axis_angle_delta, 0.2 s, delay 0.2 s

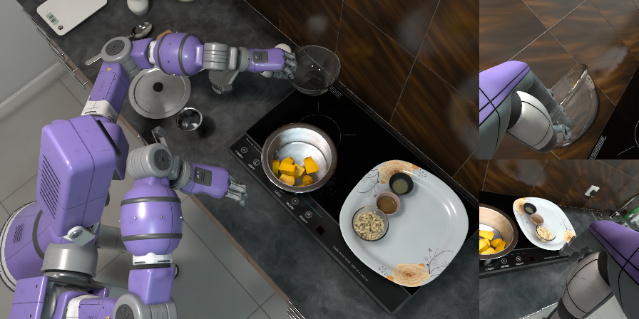R 413 75 412, 0 0 -100, 100 0 0, 96, tips 15 -12 123, 21 106 124, 4 106 125, -13 107 122. L 565 480 242, 51 14 -85, -85 -2 -52, 0, tips 16 -39 123, 20 -52 125, 5 -51 125, -12 -57 120. Camera 578 -305 1534, -10 37 -92, 100 6 -8

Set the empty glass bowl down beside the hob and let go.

right position: 0.0 0.0 0.0
left position: 2.0 3.2 -8.2; rotation: -0.45 -0.37 0.81 6.3; gripper: 0.0; thumb: 0.3 -3.1 -1.6; index: -0.1 1.8 -0.9; middle: 0.0 0.9 -0.5; ring: 0.0 0.4 -0.2
